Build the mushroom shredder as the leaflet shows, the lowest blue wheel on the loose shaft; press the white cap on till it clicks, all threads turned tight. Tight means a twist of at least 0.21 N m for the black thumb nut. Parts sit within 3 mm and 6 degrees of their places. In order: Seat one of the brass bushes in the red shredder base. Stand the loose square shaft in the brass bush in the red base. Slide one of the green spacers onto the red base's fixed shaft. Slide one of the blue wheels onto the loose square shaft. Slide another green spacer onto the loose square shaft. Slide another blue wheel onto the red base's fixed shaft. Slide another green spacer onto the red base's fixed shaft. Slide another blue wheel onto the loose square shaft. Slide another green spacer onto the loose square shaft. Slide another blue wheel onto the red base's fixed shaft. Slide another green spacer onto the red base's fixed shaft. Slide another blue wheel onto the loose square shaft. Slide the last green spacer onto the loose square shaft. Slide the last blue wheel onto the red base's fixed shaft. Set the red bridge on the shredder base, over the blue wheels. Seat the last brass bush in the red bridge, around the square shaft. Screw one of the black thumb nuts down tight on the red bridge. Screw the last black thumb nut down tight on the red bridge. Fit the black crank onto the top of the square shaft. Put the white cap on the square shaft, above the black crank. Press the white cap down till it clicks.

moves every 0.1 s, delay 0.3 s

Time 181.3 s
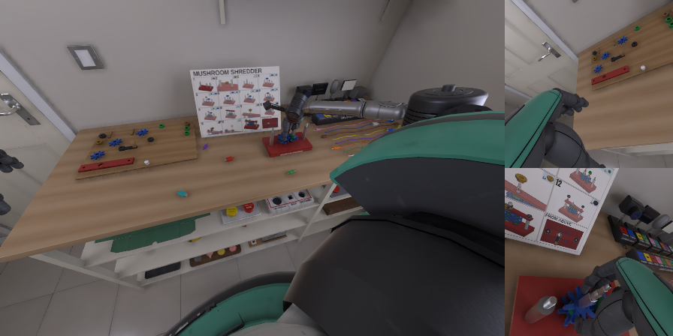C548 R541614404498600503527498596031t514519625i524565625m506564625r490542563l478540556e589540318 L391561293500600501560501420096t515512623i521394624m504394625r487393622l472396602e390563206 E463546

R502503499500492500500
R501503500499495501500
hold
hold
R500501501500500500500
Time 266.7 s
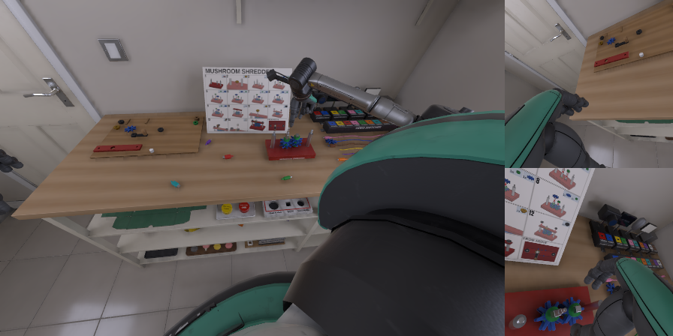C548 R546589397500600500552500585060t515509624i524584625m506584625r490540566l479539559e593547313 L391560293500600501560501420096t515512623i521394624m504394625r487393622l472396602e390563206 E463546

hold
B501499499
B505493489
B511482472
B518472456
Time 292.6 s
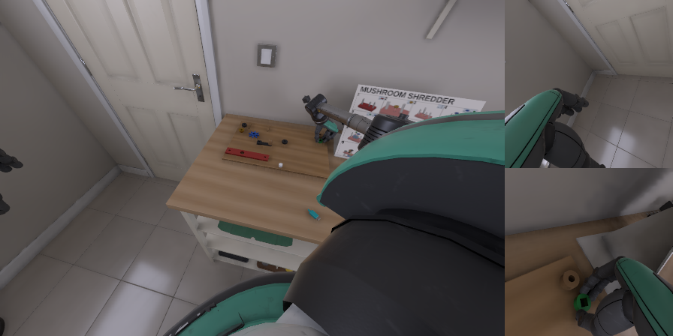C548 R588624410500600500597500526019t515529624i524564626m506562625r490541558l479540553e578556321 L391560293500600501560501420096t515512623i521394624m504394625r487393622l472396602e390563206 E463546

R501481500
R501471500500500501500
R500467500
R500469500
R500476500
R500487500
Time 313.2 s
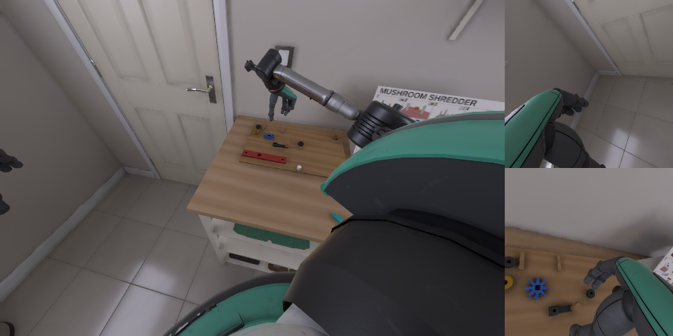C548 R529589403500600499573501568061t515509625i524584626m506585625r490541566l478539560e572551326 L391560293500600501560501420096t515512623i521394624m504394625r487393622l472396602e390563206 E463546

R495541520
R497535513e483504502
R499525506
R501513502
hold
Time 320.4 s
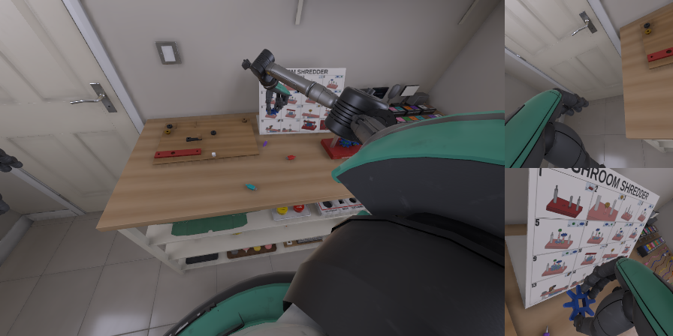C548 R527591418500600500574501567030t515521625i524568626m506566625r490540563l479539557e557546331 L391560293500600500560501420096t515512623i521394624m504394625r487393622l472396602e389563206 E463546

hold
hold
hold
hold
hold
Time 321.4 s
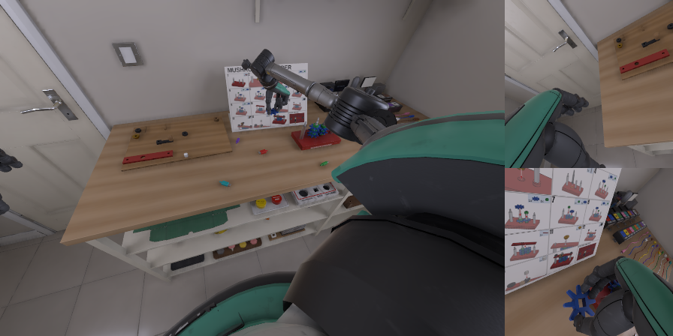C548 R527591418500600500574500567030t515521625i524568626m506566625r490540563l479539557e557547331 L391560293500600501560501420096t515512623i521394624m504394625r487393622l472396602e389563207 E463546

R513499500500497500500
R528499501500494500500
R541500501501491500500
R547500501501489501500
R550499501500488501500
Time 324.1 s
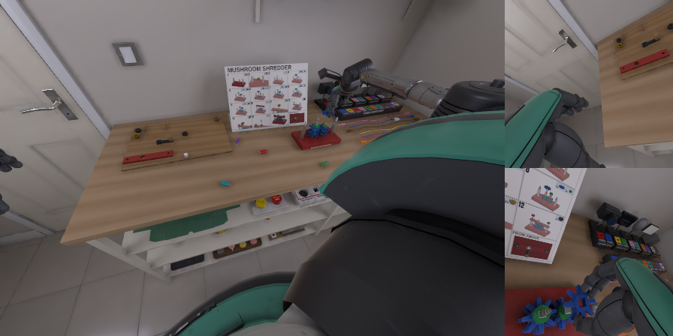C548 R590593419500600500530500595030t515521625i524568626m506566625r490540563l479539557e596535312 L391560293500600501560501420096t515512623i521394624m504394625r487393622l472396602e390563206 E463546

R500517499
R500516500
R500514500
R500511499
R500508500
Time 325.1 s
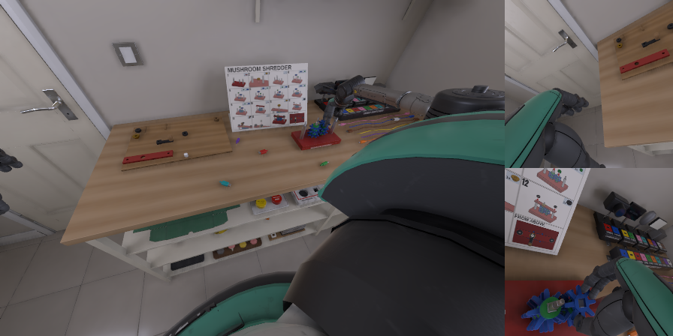C548 R590605418500600500530500595030t515521625i524567626m506566625r490540563l479539557e595538313 L391560293500600501560501420096t515512623i521394624m504394625r487393622l472396602e390563206 E463546

hold
R500501500
hold
hold
Rt501503500i500498500
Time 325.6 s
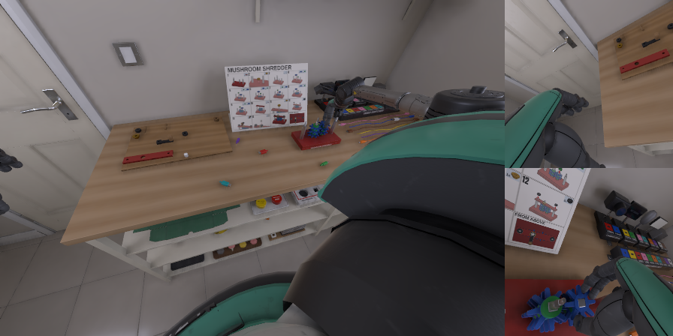C548 R590606418500600500530500595030t515521625i524567626m506566625r490540563l479539557e595538313 L391560293500600501560501420096t515512623i521394624m504394625r487393622l472396602e390563206 E463546

Rt500499500i500499500
Ri500501500m500501500
Rt500498500i500502500m500502500
Rt500498500i500503500m500503500
Rt500497500i500503500m500504500
Rt500492499i499511499m500512500r500500501l500500501
Rt500486499i499517498m500519500r500500502l500500502
Ri499516498m500520499
Rt500495500i500507500m500509500r500500502
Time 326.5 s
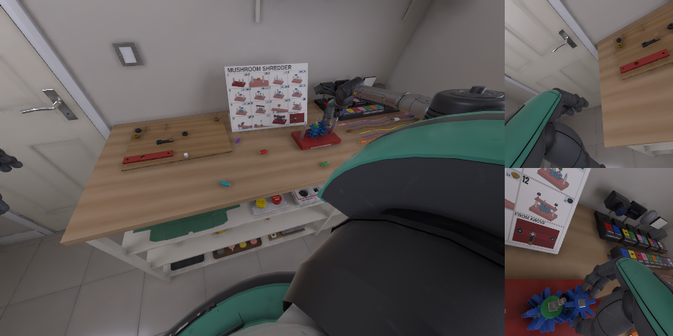C548 R590606418500600500530500595036t515518625i525571626m506568625r490540563l479539557e595538313 L391560293500600501560501420096t515512623i521394624m504394625r487393622l472396602e390563206 E463546

Rt500501500i500500501m500501500l501500501
Rm500497500
R500494500
R500485500m500499500
R499475500500500501500
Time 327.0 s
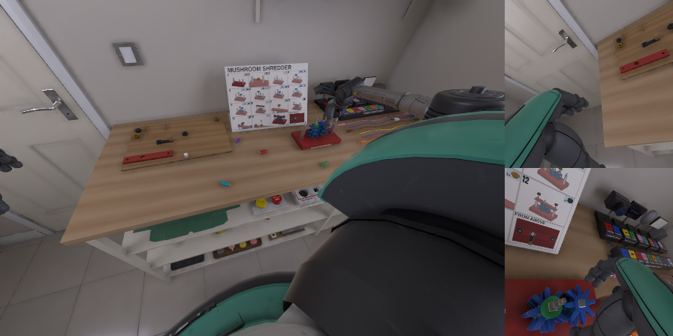C548 R590606418500600500530500595066t515506624i524587625m506588625r490540566l479539559e595538313 L391560293500600501560501420096t515512623i521394624m504394625r487393622l472396602e390563206 E463546

R496466500
R487469499500501500500
R474482499500502500500
R468494499
R471501500500501500500
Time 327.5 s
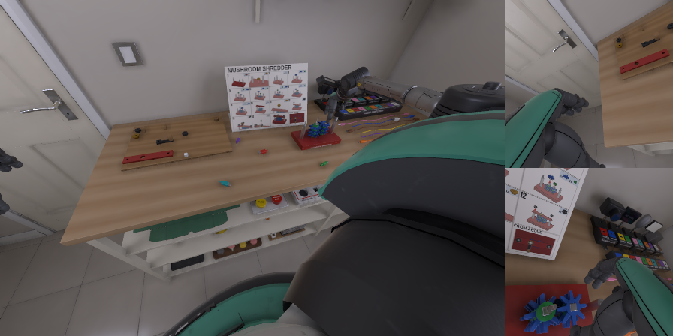C548 R589596419500600500530500595063t515508624i524586626m506586625r490540566l479539559e596536312 L391560293500600501560501420096t515512623i521394624m504394625r487393622l472396602e389563206 E463546

R480503500
hold
hold
hold
R500500500
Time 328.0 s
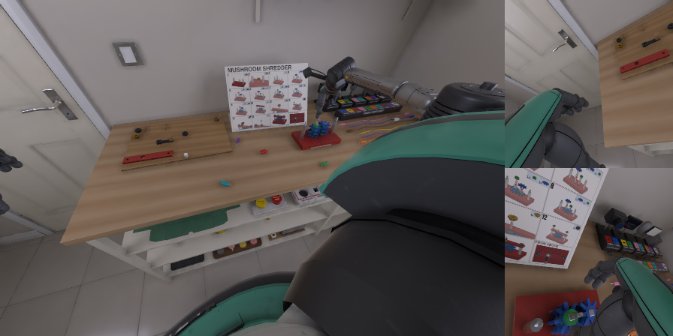C548 R576592418500600501533499595063t515508624i524586626m506586625r490540566l479539559e594537314 L391560293500600501560500420096t515512623i521394624m504394625r487393622l472396602e390563206 E463546

hold
Rt500498500i499503500m500495499
Rt500492501i496510501m499479490
Rt501485500i494516499m499465472
Rt500484499i493515498m500467458
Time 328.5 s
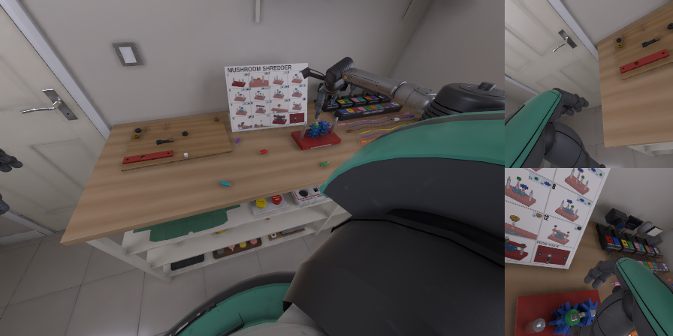C548 R576592418500600501533500595063t515508624i524586626m506586625r490540566l479539559e594537314 L391560293500600501560501420096t515512623i521394624m504394625r487393622l472396602e390563206 E463546

Rt500488498m501481466
hold
Rm501498493
Ri500502499m500499495
Rm500500496
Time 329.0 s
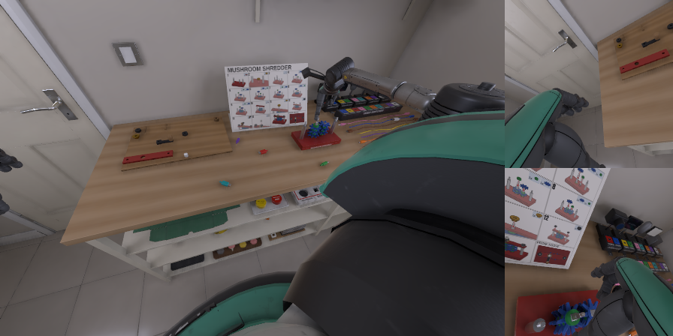C548 R576592418500600501533500595070t515489623i516604624m506545581r490540566l479539559e594537314 L391560293500600501560501420096t515512623i521394624m504394625r487393622l472396602e389563206 E463546

B500501506
B500502518
B500504531
B499506542
B499508551
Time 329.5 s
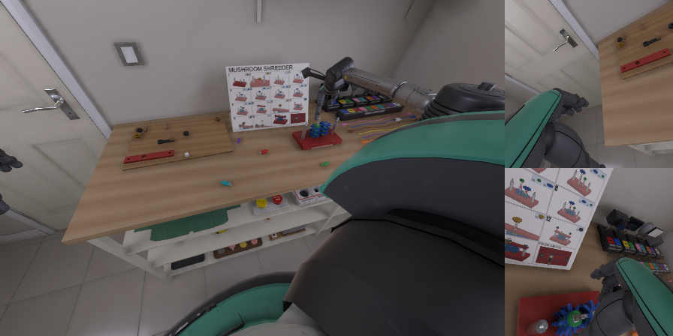C548 R575593418500600501533500595070t515488623i515601625m506544575r490540566l479539559e594537313 L391560293500600501560501420096t515512623i521394624m504394625r487393622l472396602e389563207 E463546

B500509560
B500510568
B499511573
B499511576
B499511576
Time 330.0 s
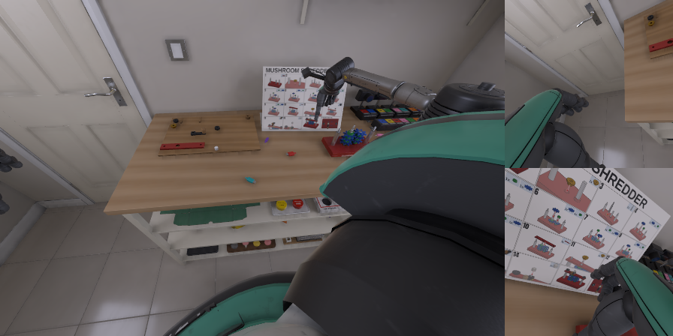C548 R576592418500600501533500595070t515487623i515601625m506544574r490540566l479539559e597537312 L391560293500600501560501420096t515512623i521394624m504394625r487393622l472396602e389563210 E463546

B499511575
B499511571
B499510566
B499508559
B500507549
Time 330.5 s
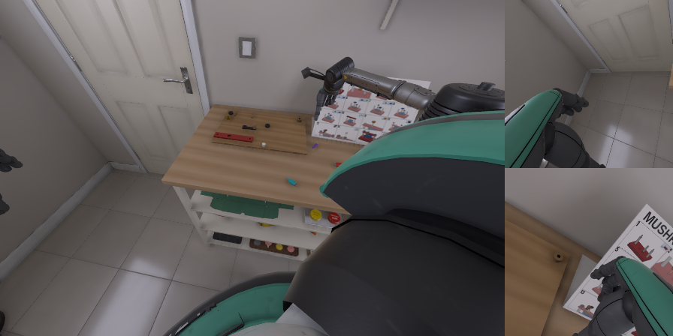C548 R576592418500600500533500595070t515487623i515601625m506544574r490540566l479539559e597537312 L391560293500600501560500420096t515512623i521394624m504394625r487393622l472396602e390563210 E463546

B500505538
B500504527
B500502515
hold
hold
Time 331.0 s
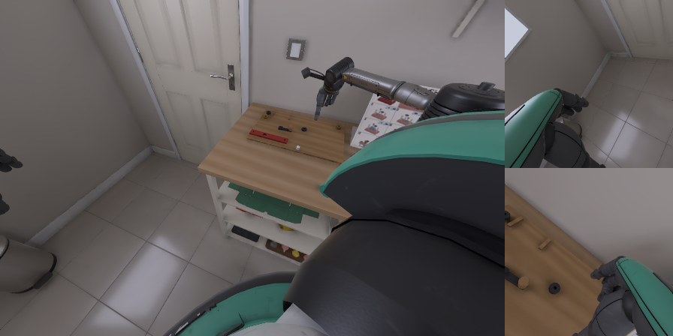C548 R576592418500600501533499595070t515487623i515601625m506544574r490540566l479539559e595537313 L391560293500600501560501420096t515512623i521394624m504394625r487393622l472396602e390563208 E463546

hold
hold
hold
hold
R489506499t500505501i499495500
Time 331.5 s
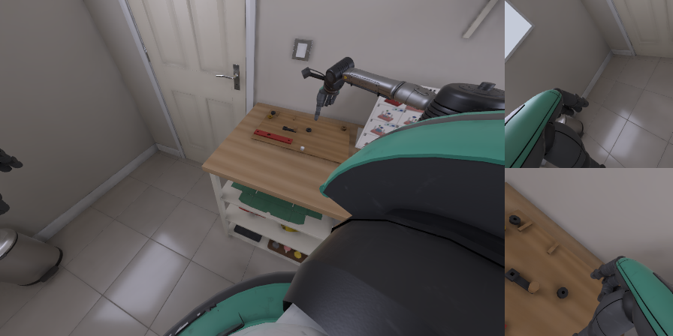C548 R576593418500600501533500595070t515487623i515601625m506544574r490540566l479539559e594537314 L391560293500600501560501420096t515512623i521394624m504394625r487393622l472396602e389563206 E463546

R477513499500501500500t500511501i499490500
R465520499499502500500t500512501i500491500
R459522500499503499500t500511499i500495498
R455523500500502499500t500511494i500493490
R454523499500502500500t501513486i501489483
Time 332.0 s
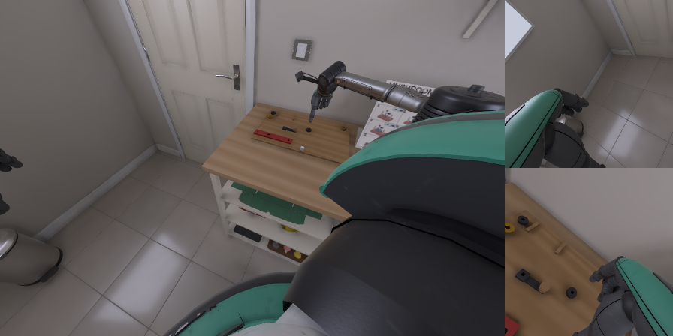C548 R569596418500600500534500594057t515496624i515592627m506544574r490540566l479539559e592538315 L391560293500600501560501420096t515512623i521394624m504394625r487393622l472396602e389563206 E463546

R454522498500502500500t501511484i501491484
R455521498500502500500t500505496i500499499m500500499
R458523499500503500500t499501499i500499499m500500497r500500498l500500498
R463526499t499499500i500500499m500499500r500500501l500499500
R476526499t500501497i501498496m500500499r500500499l500500499
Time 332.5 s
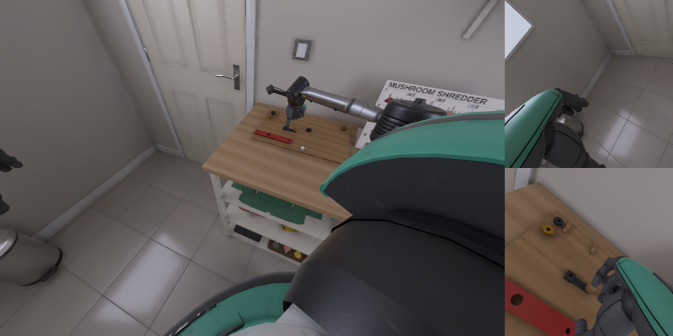C548 R544609418500600500537500593031t516515610i516578609m506544574r490540566l479539559e581548322 L391560293500600501560501420096t515512623i521394624m504394625r487393622l472396602e390563206 E463546

R489523499t500501498i500499499m500500499r500500498l500500499
R498513499m500500497l500501498
Rr500501498
R501499500i500500499
Rm500500499r500500499l500500499
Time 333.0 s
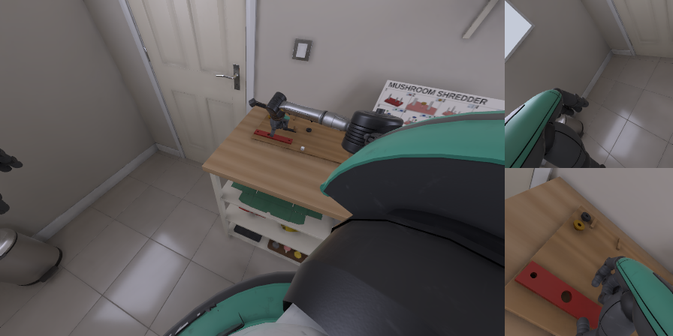C548 R531622417500600500539500592030t515516609i516577609m506544572r490540564l479539558e569555325 L391560293500600501560500420096t515512623i521394624m504394625r487393622l472396602e390563206 E463546

R500500500500501500500r500500499
R499502500t501500498m500500504r500499504l500499503
R499504501r500500502l500500502
R500505501r500500502
R500505500r500500501l501500501
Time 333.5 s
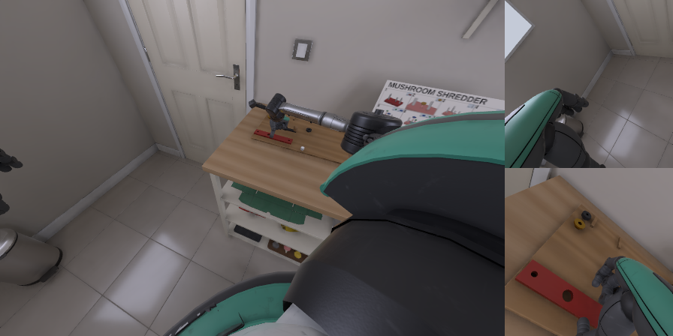C548 R531622417500600500540500592029t515516609i516577608m506543570r490541562l478540556e569556326 L391560293500600501560501420096t515512623i521394624m504394625r487393622l472396602e390563206 E463546

R499505500500500499500
R499505500
R500505500
R500505500
R500505500
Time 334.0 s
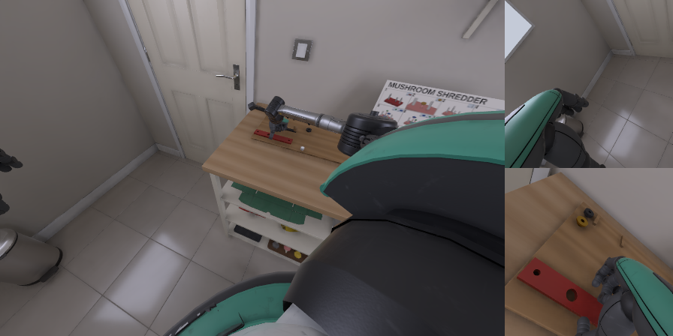C548 R530625418500600500540500592029t516516607i516577608m506543574r490540566l479539559e567557326 L391560293500600501560501420096t515512623i521394624m504394625r487393622l472396602e389563206 E463546

R500506500
R500506500
R500505500
R500505500
R500505499
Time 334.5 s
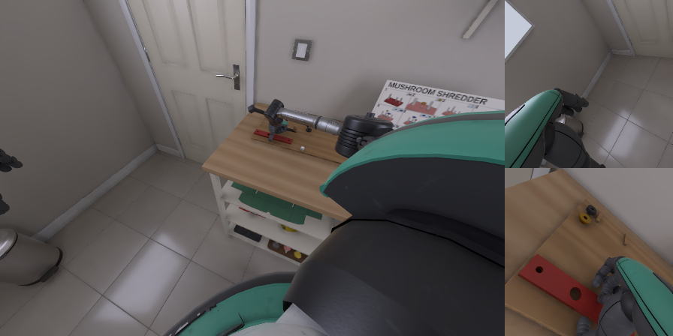C548 R530628418500600500540500592029t516516607i516577608m506543574r490540566l479539559e566558326 L391560293500600501560501420096t515512623i521394624m504394625r487393622l472396602e390563206 E463546

R500500500i500501500
R500499500
hold
hold
hold
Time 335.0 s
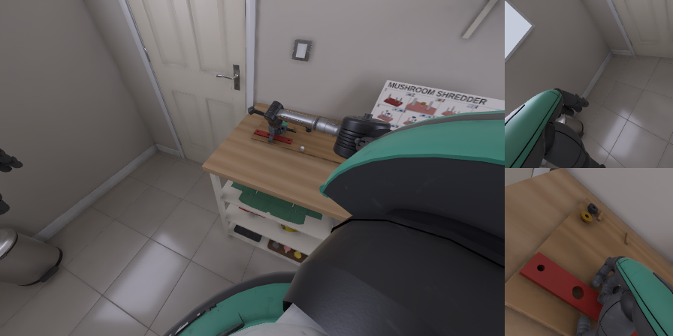C548 R530629418500600500540500592029t516516607i516578608m506543574r490540566l479539559e565559326 L391560293500600501560501420096t515512623i521394624m504394625r487393622l472396602e390563207 E463546

hold
Rt500501499i500498500
Rt500504499i500495500
Rt500505499
R500500499t501505500i501495500
Ri501495500
Rt500502500i500495500
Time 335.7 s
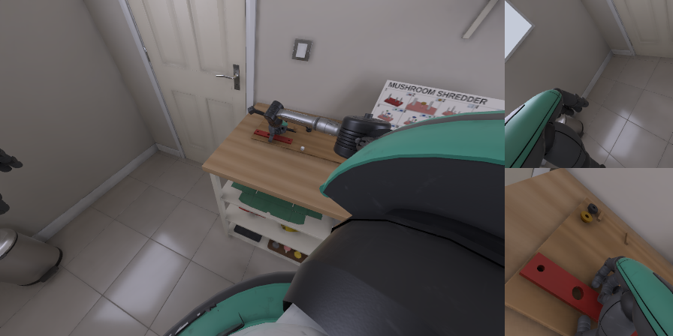C548 R530629418500600500540500592026t516518606i516574607m506543574r490540566l479539559e565558326 L391560293500600501560501420096t515512623i521394624m504394625r487393622l472396602e390563206 E463546

Ri499500500
Rt499499499i500499499
R500501500t500502499i501496498m500500497r500500498l500500498
Rt500504499i501494498r500500497
R500501500m500500497l501500497
R500501500t501506499i501494499m500500497r500500497
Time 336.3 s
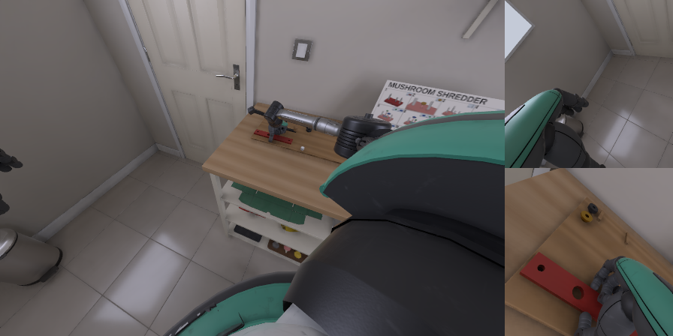C548 R530629418500600500540500592020t516521606i517570607m506543574r490540566l479539559e565558326 L391560293500600501560501420096t515512623i521394624m504394625r487393622l472396602e390563206 E463546

Ri501493499m500500497r500500497l501501498
Rm500500497r500500497l500500498
Ri501493498m500500497r500500497l500500498
hold
Rm500500497r500501497l500501498
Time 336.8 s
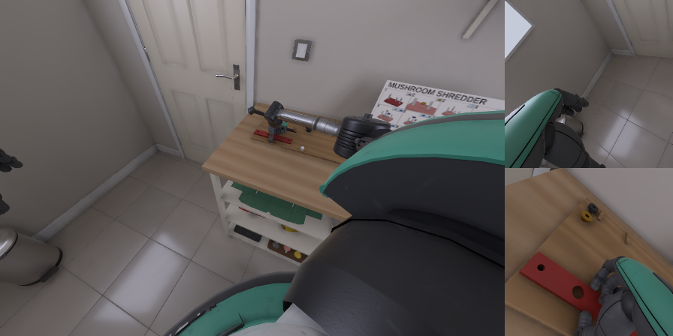C548 R530629418500600500540500592018t517523606i517569607m506543569r490540561l479540555e565559326 L391560293500600501560501420096t515512623i521394624m504394625r487393622l472396602e390563207 E463546

hold
hold
R501490500m500501498r499501499l500501499
R501477499500499500500
R502463497500495501500
R503455492500491501500r500501499l500501499
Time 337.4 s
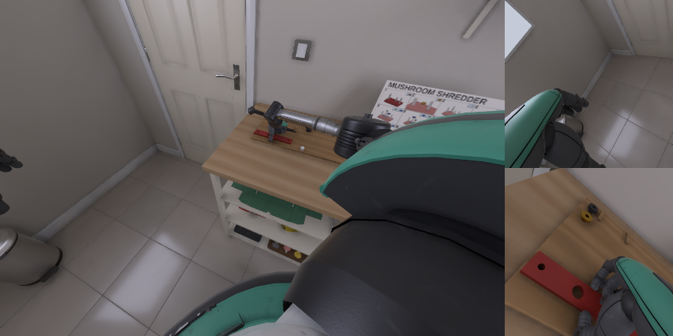C548 R530629418500600500540500592018t517523607i517569608m506543564r491541557l479540552e565559326 L391560293500600501560501420096t515512623i521394624m504394625r487393622l472396602e390563206 E463546

R504455489500487500500
R504459487500484500500
R505462486500483501500
R505463486500483501500
R505463486500483500500
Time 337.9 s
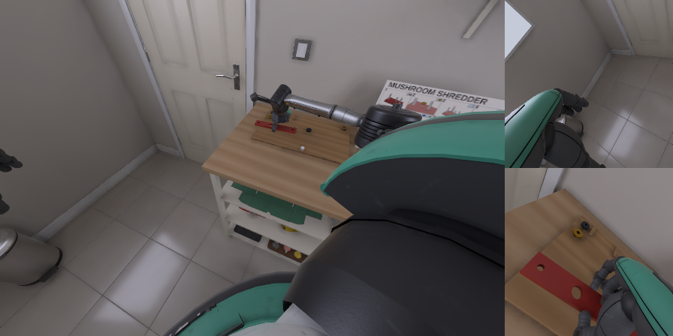C548 R532611415500600500529500596019t517523607i517569608m506544563r490542556l478542551e576551324 L391560293500600501560500420096t515512623i521394624m504394625r487393622l472396602e390563206 E463546

R505463486500484500500
R505468489500486501500
R503476491499489501500
R501486495499494500500
R500495499500498500500
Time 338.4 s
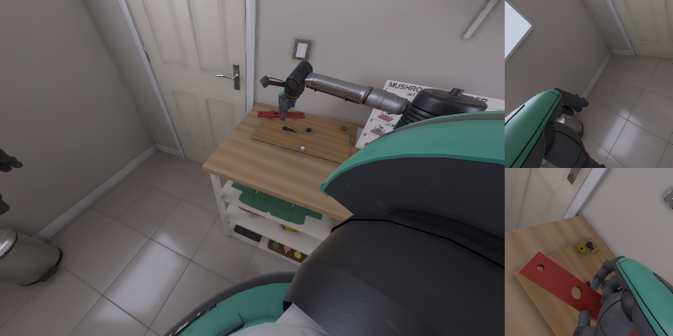C548 R534592407500600501498499600019t517523607i517569608m506544563r490542556l478542551e590540317 L391560293500600501560500420096t515512623i521394624m504394625r487393622l472396602e390563206 E463546

hold
hold
hold
B498497494
B495491484
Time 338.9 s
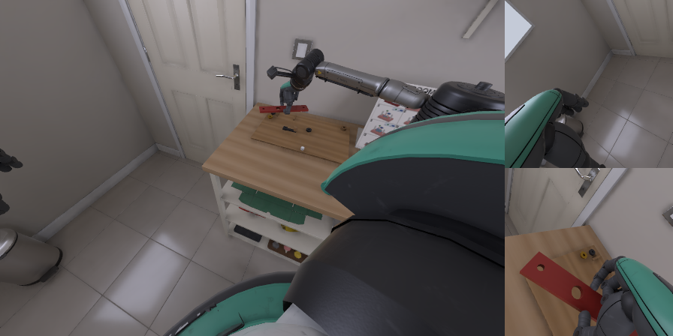C548 R535585405500600500488500599019t517523607i517569608m506544563r490542556l478542551e593537315 L391560293500600501560500420096t515512623i521394624m504394625r487393622l472396602e390563206 E463546

B491485472
B487479461
B484474452
B481470444
R502499499 B478467437
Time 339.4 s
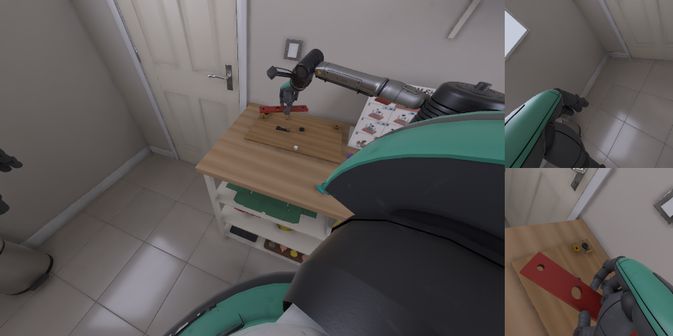C548 R535585405501600500488500599019t517523607i517569608m506544563r490542556l478542551e594537315 L391561293501600501560500420096t515512623i521394624m504394625r487393622l472396602e391563206 E463546

B476464431
B476462428
B475462426
B475462427
B476463429
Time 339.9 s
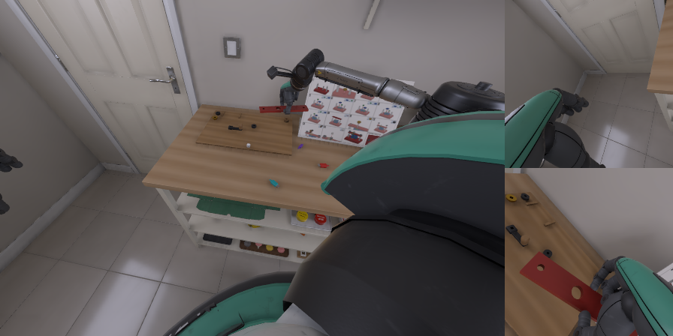C548 R535586405500600500488500599019t517523607i517569608m506544563r490542556l478542551e593537315 L391560293500600500560500420096t515512623i521394624m504394625r487393622l472396602e390563206 E463546

B477465434
B479468440
B482472447
B486477456
B489483466
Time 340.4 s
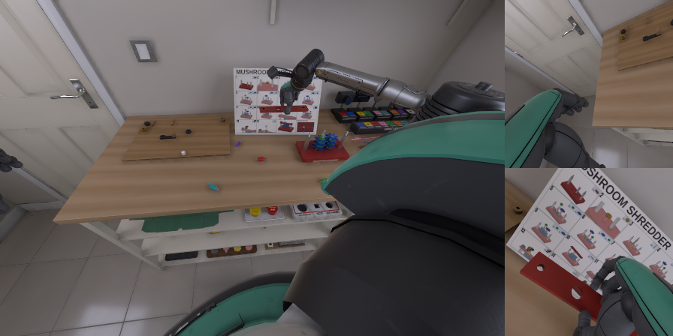C548 R535586405500600500488500599019t517523607i517569608m506544563r490542556l478542551e592537314 L391560293500600500560500420096t515512623i521394624m504394625r487393622l472396602e389563206 E463546

B493488478
B497494489
hold
hold
hold
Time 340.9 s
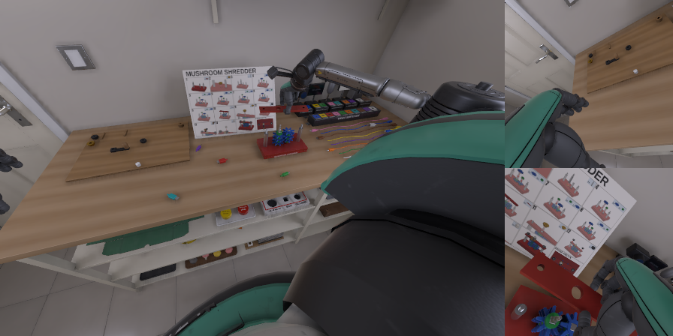C548 R535586405499600500488500599019t517523607i517569608m506544563r490542556l478542551e592537315 L391560293500600500560501420096t515512623i521394624m504394625r487393622l472396602e389563206 E463546

hold
hold
hold
hold
hold
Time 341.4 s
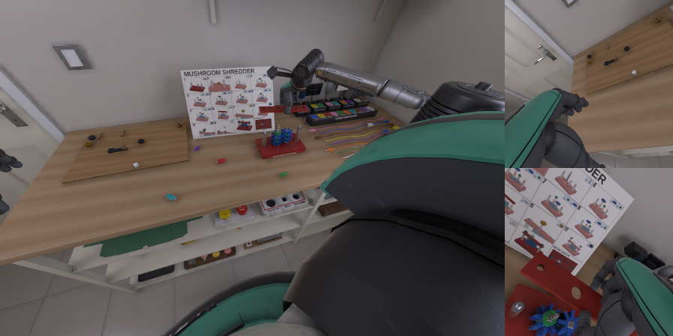C548 R535585405500600500488500599019t517523607i517569608m506544563r490542556l478542551e593537315 L391560293500600501560500420096t515512623i521394624m504394625r487393622l472396602e390563206 E463546

R500506497500496500500
R502512494500492500500
R504516491500490500500
R504517490500489500500
R502518493500492500500
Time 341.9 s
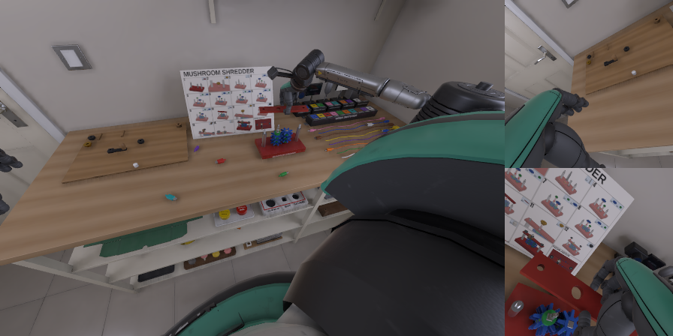C548 R535587404500600500486500599019t517523607i517569608m506544563r490542556l478542551e593537315 L391560293500600501560500420096t515512623i521394624m504394625r487393622l472396602e390563206 E463546

R500517497500496500500
R500510499
Rt499505498m500501500r500501500
hold
hold
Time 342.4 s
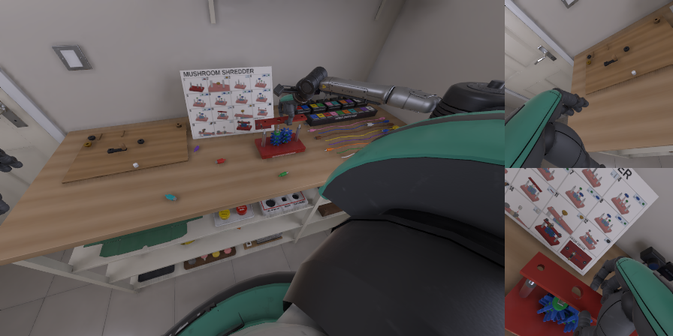C548 R536596401500600500471500596019t517523607i517569608m506544563r490542556l478542551e596536312 L391560293500600501560501420096t515512623i521394624m504394625r487393622l472396602e389563206 E463546

hold
R500500500
hold
R500502500499501500500
R500503500
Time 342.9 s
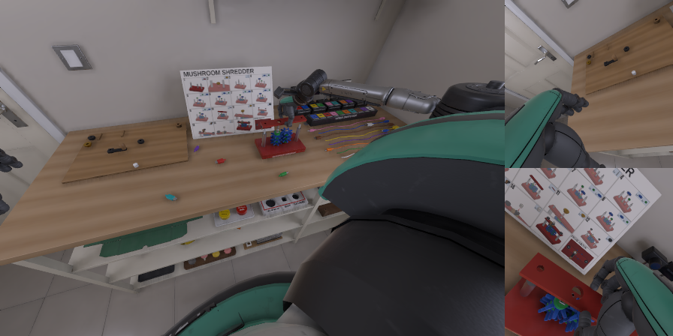C548 R536597401500600500471500596019t517523607i517569608m506545563r490543556l478542551e596536312 L391560293500600501560501420096t515512623i521394624m504394625r487393622l472396602e389563206 E463546

R500503500
R500504500
R500504499
R500504499
R500505500
